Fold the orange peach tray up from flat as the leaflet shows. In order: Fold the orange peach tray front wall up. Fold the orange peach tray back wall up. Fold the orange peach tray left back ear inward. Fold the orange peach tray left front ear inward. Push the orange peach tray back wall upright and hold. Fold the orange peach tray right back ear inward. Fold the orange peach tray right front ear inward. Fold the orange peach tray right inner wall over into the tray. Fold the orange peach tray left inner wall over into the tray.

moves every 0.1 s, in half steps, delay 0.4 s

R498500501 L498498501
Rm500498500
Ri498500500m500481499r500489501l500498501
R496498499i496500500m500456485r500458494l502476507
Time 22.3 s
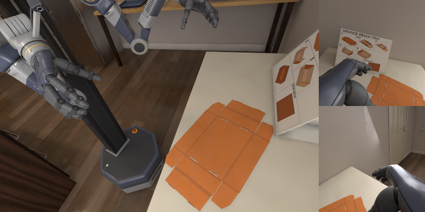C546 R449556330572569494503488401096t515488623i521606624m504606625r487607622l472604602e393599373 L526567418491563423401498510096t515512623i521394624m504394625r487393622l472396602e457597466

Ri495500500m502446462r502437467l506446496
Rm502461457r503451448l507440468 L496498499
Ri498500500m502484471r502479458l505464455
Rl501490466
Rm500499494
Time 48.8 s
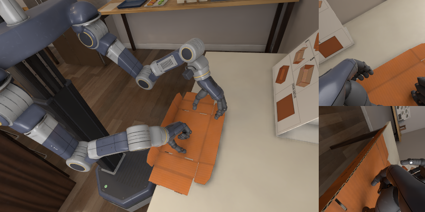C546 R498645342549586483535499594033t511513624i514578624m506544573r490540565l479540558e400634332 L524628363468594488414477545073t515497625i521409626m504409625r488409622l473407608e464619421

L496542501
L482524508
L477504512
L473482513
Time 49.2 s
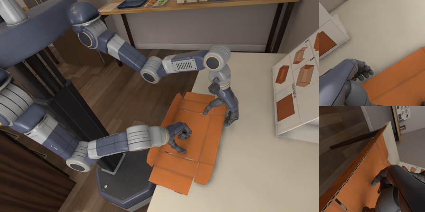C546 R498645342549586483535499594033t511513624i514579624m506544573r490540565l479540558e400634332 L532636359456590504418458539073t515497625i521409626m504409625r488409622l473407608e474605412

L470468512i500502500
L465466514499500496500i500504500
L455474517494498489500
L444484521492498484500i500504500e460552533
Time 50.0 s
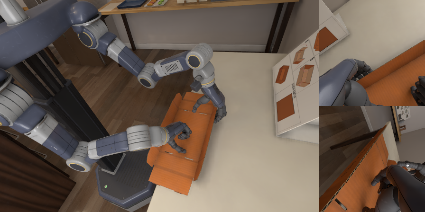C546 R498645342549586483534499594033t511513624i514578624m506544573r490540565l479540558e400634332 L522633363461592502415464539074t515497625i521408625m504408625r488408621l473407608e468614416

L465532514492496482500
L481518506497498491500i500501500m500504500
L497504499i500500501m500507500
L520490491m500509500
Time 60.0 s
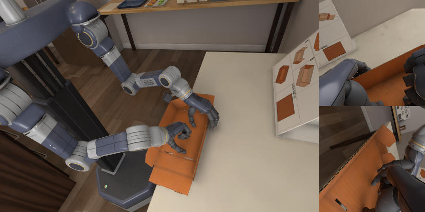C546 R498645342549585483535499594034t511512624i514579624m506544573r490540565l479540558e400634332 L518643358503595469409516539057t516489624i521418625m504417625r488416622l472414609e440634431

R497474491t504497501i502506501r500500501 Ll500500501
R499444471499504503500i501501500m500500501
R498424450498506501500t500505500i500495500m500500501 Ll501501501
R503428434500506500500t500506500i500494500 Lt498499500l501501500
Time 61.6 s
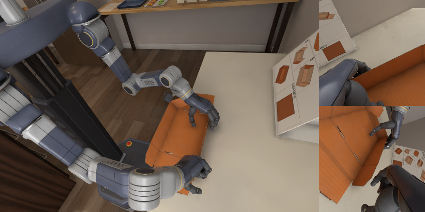C546 R506638303546587481539499592029t515516624i515577625m506544574r490540566l478539559e416623317 L518643358502595469409515539058t515490624i521418625m504417625r488416622l472415609e441634430

R532502576 Lt498499501
R550502555
R553502531
R542500511 Ll501500500
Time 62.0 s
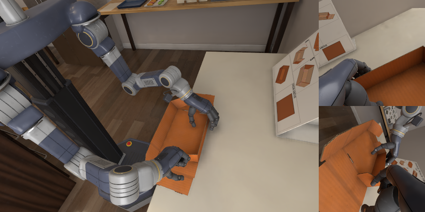C546 R494638316552585495532486594029t515516624i515578626m506544574r490540566l478539559e404631324 L518643358503595469409515539057t515489624i521418625m504417625r488416622l472415609e441634430

R526500502 Lt497498500
R513500500
R500498500i499500499
R480490498
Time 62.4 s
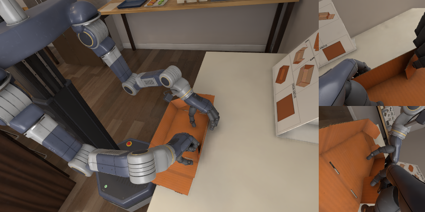C546 R504639327552585497531485594029t515516624i516578626m506544574r490540566l478539559e408630326 L518643358502595469409515539057t515490625i521418625m504417625r488416622l472415609e441634430

R460478495
R451454479
R449438467e504498492 Ll499501500
R435460476i500500501 Lt497498500
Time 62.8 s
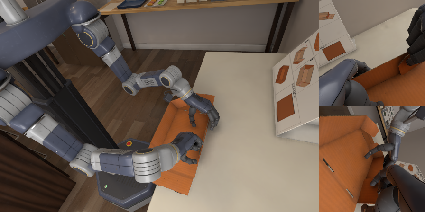C546 R506638327552585497531485594029t515516624i515577625m506544574r490540566l478539559e410629325 L518643358502595469409515539057t515490625i521418625m504417625r488416622l473414609e441634430

R418494494
R402510504 Ll500500501
R396512510
R397514514
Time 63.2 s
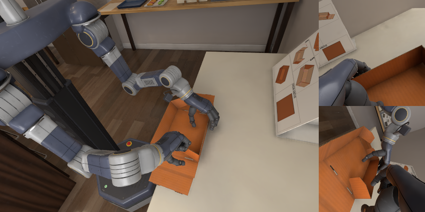C546 R495628322553585497531485594029t515516624i515578625m506544574r490540566l478539559e408630325 L518643358502595469409515539057t515490625i521418625m504417625r488416622l473415609e441634430

R400518515 Lt497497499l500499500
R412520513 Ll500500499
R429526509
R461554505
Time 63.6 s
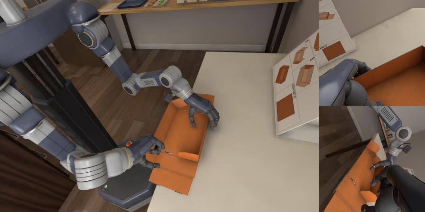C546 R473629323553585496531485594029t515516624i515578626m506544574r490540566l478539559e395635330 L518643358502595469409515539057t515490625i521418625m504417625r488416622l472414610e441634430

R495576498 Lt497498501
R525552485
R545510478
R559478480 Ll500500501
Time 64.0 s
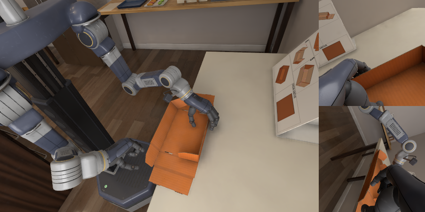C546 R455635325553585496531485594029t515516624i515578626m506544574r490540566l478539559e380638339 L518644358502595469409515539057t515489624i521418625m504417625r488416622l472414609e441634430

R566466488
R566472507
R560482528i500500499
R547488550
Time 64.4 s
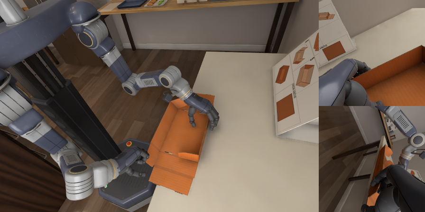C546 R462643321552585497531485594029t515516624i515578626m506544574r490540566l478539559e379638340 L518643358503595469409515539057t515489624i521418625m504417625r488416622l472414609e441634430

R528496564 Ll500501499
R502506569i500502500
R484514565
R481512544
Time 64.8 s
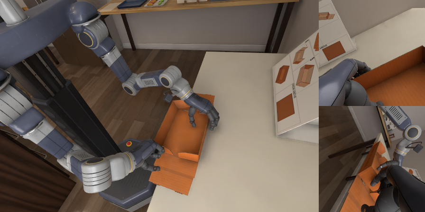C546 R476637325552586497531485594029t515516624i515576625m506544574r490540566l478539559e390637333 L518643358502595469409515539057t515490624i521418625m504417625r488416622l472414610e441634430

R486508522 Ll501501500
hold
R501500497 Ll500500501
R511484483
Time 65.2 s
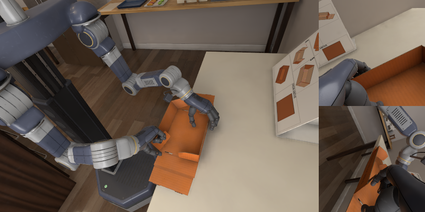C546 R475639339552585497531485594029t515516624i515578625m506544574r490540566l478539559e385638336 L518643358502595469409515539057t515489624i521418625m504417625r488416622l472415609e441634430

R518464466
R510438456
R500424456
R495448472
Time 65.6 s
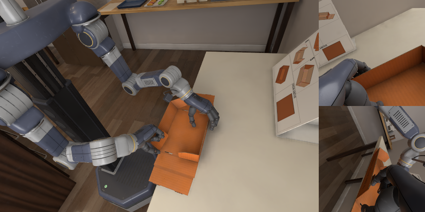C546 R474639340552585497531485594030t515516624i515578625m506544574r490540566l478539559e382638337 L518643358502595469409515539057t515489624i521418625m504417625r488416622l473414609e441634430

L498520501
Lt497497500
hold
Ll500501499
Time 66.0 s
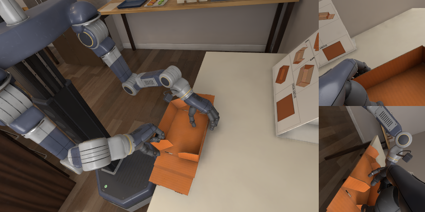C546 R476626331552585497531485594030t515516624i515578625m506544574r490540566l478539559e394636331 L518643358502595469409515539057t515490624i521418625m504417625r488416622l473414609e441634430

hold
R502502499
R504502499 Ll500499500
hold
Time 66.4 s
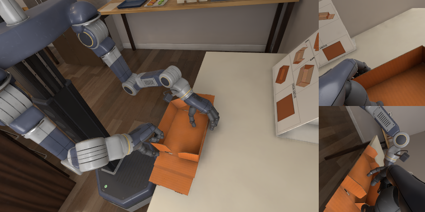C546 R476625331552585497531485594030t515516624i515578625m506544574r490540566l478539559e396635330 L518643358502595469409515539057t515489624i521418625m504417625r488416622l473415609e441634430

hold
Ll500501501
hold
R489500493495506498500 L498520501499500496500
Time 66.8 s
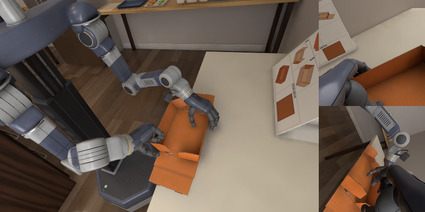C546 R476625330552585497531485594030t515516624i515578625m506544574r490540566l478539559e396635330 L518643358502595469409515539057t515489624i521418625m504417625r488416622l473415609e441634430

R471500476489516493500 L498518501498500494500
R459502466487522492500 L496518501498500494500
R456506464486524490500 L496518501497500492500
R460508469486526490500 L498518501497500492500
R459510474486526490500 L498520501497500492500
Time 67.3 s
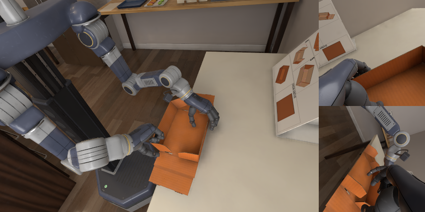C546 R476625330553585495532486594030t515516624i515578625m506544574r490540566l478539559e395636331 L518643358503595469409516539057t515490624i521418625m504417625r488416622l473415609e440634430

R463512477484524491500 L498520501497500492500
R464516483484524491500 L498520501497498492500t497498500l500499500
R468518486486526490500 L500520500497498492500
R470520491486526490500 L500520500497500492500l500500499
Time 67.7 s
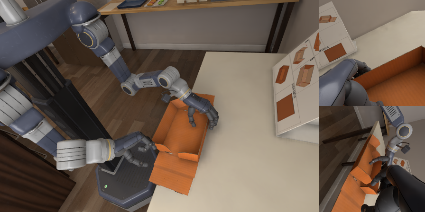C546 R467626321556579476548492587030t515516624i515578625m506544574r490540566l478539559e382638337 L518643358506594467410519539056t515489624i521418625m504417625r488416622l473415610e439635431

R471528495486518490500 Ll500500499
R471540495486508490500 L500522500499500496500
R473554494488502489500
R477566495488500489500i500499500 Ll500501501
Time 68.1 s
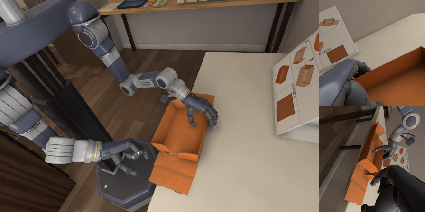C546 R459629316556572459562496578030t515516624i515578625m506544574r490540566l478539559e364637348 L518643358510594466411523538056t515489624i521418625m504417625r488416622l473414609e436635432

R490572491491500492500 Lt497499501
R509572484
R535556478499500498500
R556530472 Lt497500500
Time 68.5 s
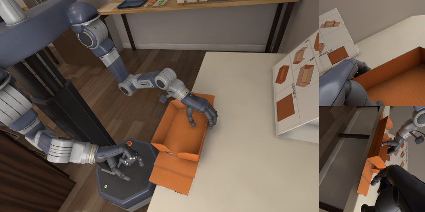C546 R451637314557562446570499571030t515516624i515578625m506544574r490540566l478539559e345628359 L517642358512593465411526538056t515489624i521418625m504417625r488416622l472414608e435636432

R551506476
R528492488
R509472495502494499500
R506448492506486494500
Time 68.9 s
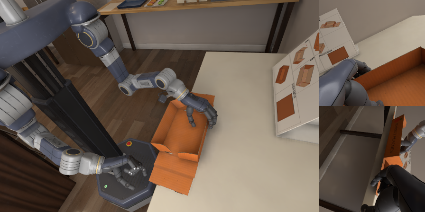C546 R453652311559557443570499571029t515516624i515577625m506544574r490540566l478539559e342626359 L517642358512593465411526538056t515488625i521418625m504417625r488416622l472414609e435636432

R509430497512480492500 Lt497500500
R518420509517478494500i500501501
R520428516525486498500i500500501
R520450521530498502500
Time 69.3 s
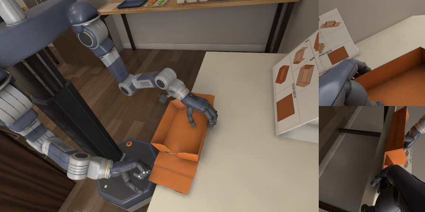C546 R460650308560557444569498573029t515516624i515577625m506544574r490540566l478539559e349631355 L517642358512593465411526538056t515489625i521418625m504417625r488416622l473415609e435636432

R519468523533506504500t500501500
R517476524533508504500i499500499
R514482523533508504500t500502500i499499499
R513488521533508504500 Lt497501500
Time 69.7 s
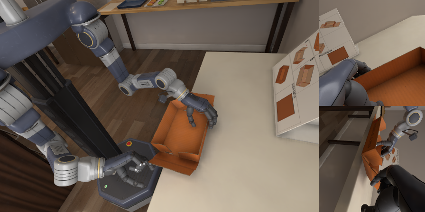C546 R463634310569560461558485580029t515516624i515577626m506544574r490540566l478539559e361636350 L518642358512593465411526538056t515489624i521418625m504417625r488416622l472415609e435636432

R512490521533512504500t500499500i500502500 Ll500500499
R510492522531518504500i500503500
R507496521531522504500t500497500i500505500
R507496521530524502500
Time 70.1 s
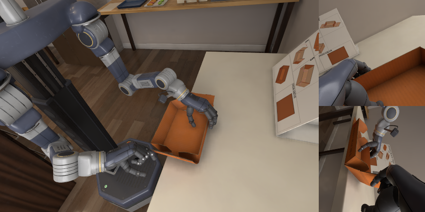C546 R466629315566571474563468571027t515517624i515576625m506544574r490540566l478539559e366637347 L518642358512593465411526538056t515489624i521418625m504417625r488416622l472415609e435636432

R506496523530524502500t500496500i500506500 Ll500500501
R506498523530522502500t500497500
R505500521531522504500t500496500i500506500
R505500520531524504500t500498500
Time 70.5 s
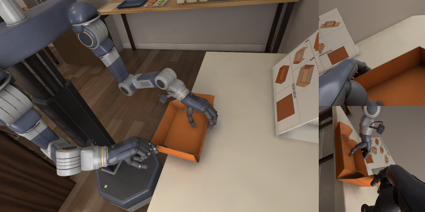C546 R468627320561578485572455553030t515516624i515578625m506544574r490540566l478539559e364637347 L518642358512593465411526538056t515489624i521418625m504417625r488416622l473415608e435636432

R504502518526522502500t500496500i500506500 Lt497501500l500501500
R503504516519520500500i501504500
R503506514514518497500t500495500i501506500 Ll500501500
R503506514512518498500
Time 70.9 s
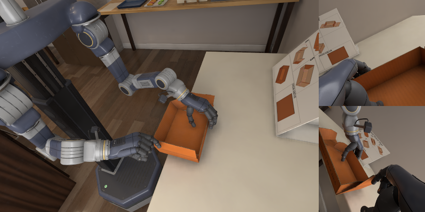C546 R469627326557582493580447528036t515512624i515584625m506544574r490540566l478539559e360636348 L518642358512593465411526538056t515489624i521418625m504417625r488416622l472414609e435636432

R503506516512518498500t500495500i500505500
R503506516514518497500 Lt497502501
R505506513514518497500t500495500i500505500
R504506511512518498500
